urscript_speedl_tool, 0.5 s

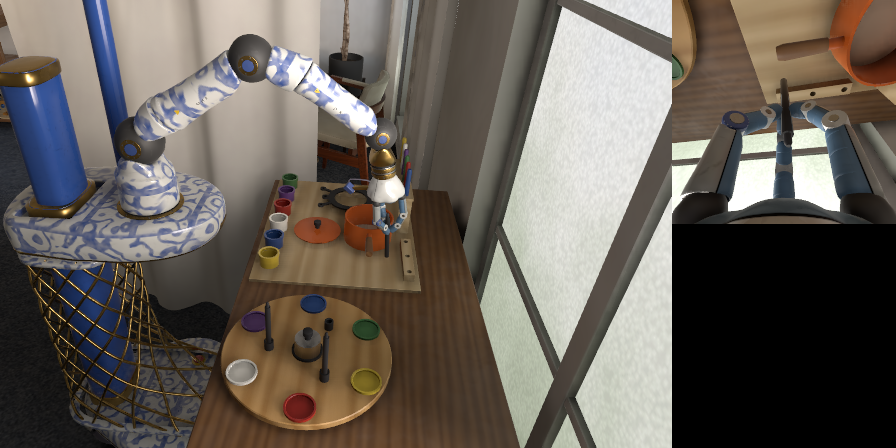R 168 681 1051, 18 98 -3, 67 -10 74, 5, tips 0 -10 146, 12 8 147, -5 3 146. Base. Camera 840, 3 54 84, 100 -5 0

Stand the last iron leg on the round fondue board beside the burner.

speedl(in_tool([-0.056, -0.236, -0.016, 0.07, 0.02, 0.31]), a=5)
rq_move(248)
set_thumb([0.002, 0.000, 0.000])
set_index([-0.002, -0.003, -0.003])
set_middle([-0.001, 0.001, 0.000])
set_base([0.000, 0.000, 0.000])
